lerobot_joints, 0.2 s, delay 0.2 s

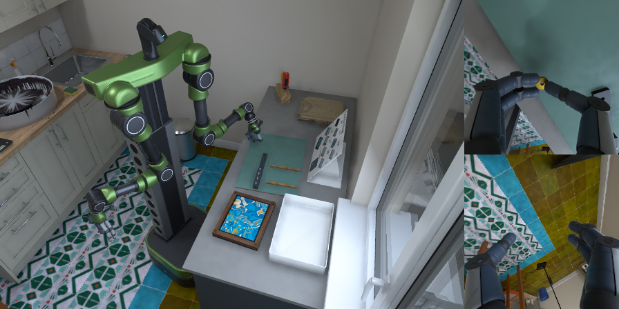R joints 100 -20 125 -20 -95 -100, 43 -495 77, 32 -13 -94, 95 0 32, 84, tips 0 -51 146, 12 50 147, -12 50 147. L joints 82 -7 106 40 -96 96, 200 543 35, 0 0 -100, 99 -13 0, 6, tips 0 13 129, 12 -11 131, -12 -10 131. Torso joints 679. Base. Camera 1147 -840 1443, -47 57 -67, 79 61 -3
{"right_j1.pos": 99.6, "right_j2.pos": -19.7, "right_j3.pos": 124.9, "right_j4.pos": -20.1, "right_j5.pos": -95.1, "right_j6.pos": -99.8, "right_grip.pos": 67, "right_thumb_x.pos": 0.0, "right_thumb_y.pos": -50.9, "right_thumb_z.pos": 145.7, "right_index_x.pos": 11.5, "right_index_y.pos": 50.2, "right_index_z.pos": 147.0, "right_middle_x.pos": -11.5, "right_middle_y.pos": 50.1, "right_middle_z.pos": 147.0, "left_j1.pos": 81.6, "left_j2.pos": -7.1, "left_j3.pos": 105.8, "left_j4.pos": 40.3, "left_j5.pos": -96.1, "left_j6.pos": 96.0, "left_grip.pos": 5, "left_thumb_x.pos": 0.0, "left_thumb_y.pos": 12.6, "left_thumb_z.pos": 129.1, "left_index_x.pos": 11.5, "left_index_y.pos": -11.3, "left_index_z.pos": 130.7, "left_middle_x.pos": -11.5, "left_middle_y.pos": -10.4, "left_middle_z.pos": 130.9, "t1.pos": 679.2, "forward.pos": 0.0, "left.pos": 0.0, "turn_left.pos": 0.0}

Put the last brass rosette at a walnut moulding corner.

{"right_j1.pos": 99.6, "right_j2.pos": -19.7, "right_j3.pos": 124.9, "right_j4.pos": -20.1, "right_j5.pos": -95.1, "right_j6.pos": -99.8, "right_grip.pos": 67, "right_thumb_x.pos": 0.0, "right_thumb_y.pos": -50.5, "right_thumb_z.pos": 145.8, "right_index_x.pos": 11.5, "right_index_y.pos": 50.5, "right_index_z.pos": 147.0, "right_middle_x.pos": -11.5, "right_middle_y.pos": 49.8, "right_middle_z.pos": 146.8, "left_j1.pos": 73.7, "left_j2.pos": -10.8, "left_j3.pos": 111.9, "left_j4.pos": 40.2, "left_j5.pos": -96.3, "left_j6.pos": 99.6, "left_grip.pos": 0, "left_thumb_x.pos": 0.0, "left_thumb_y.pos": 9.1, "left_thumb_z.pos": 127.3, "left_index_x.pos": 11.5, "left_index_y.pos": -7.9, "left_index_z.pos": 129.2, "left_middle_x.pos": -11.5, "left_middle_y.pos": -7.1, "left_middle_z.pos": 129.5, "t1.pos": 679.2, "forward.pos": 0.0, "left.pos": 0.1, "turn_left.pos": 0.0}
